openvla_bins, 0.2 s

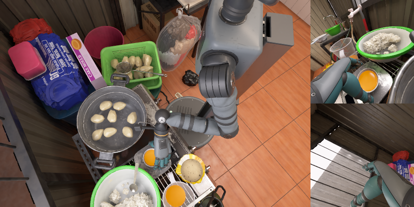R -169 -416 596, -65 64 -40, -76 -57 33, 96, tips 15 -12 123, 21 106 124, 4 106 125, -13 107 122, -28 104 102. L -8 238 893, -26 48 84, -26 -87 42, 96, tips 15 10 123, 21 -104 125, 4 -104 126, -13 -104 122, -28 -103 103. Camera 1750, -1 -35 -94

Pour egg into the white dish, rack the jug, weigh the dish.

128 128 128 128 128 128 255 128 128 128 128 128 128 128 128 128 128 128 128 128 128 128 141 110 105 128 128 128 255 128 128 128 128 128 128 128 128 128 128 128 128 128 128 128
